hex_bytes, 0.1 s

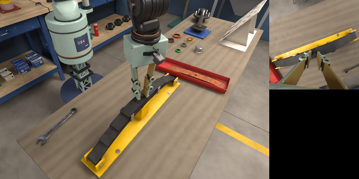R 38 489 476, 0 100 0, -91 0 -40, 26. Camera 645, 1 71 71, 100 -2 0

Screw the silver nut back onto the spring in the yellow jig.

800800800800800800FFF
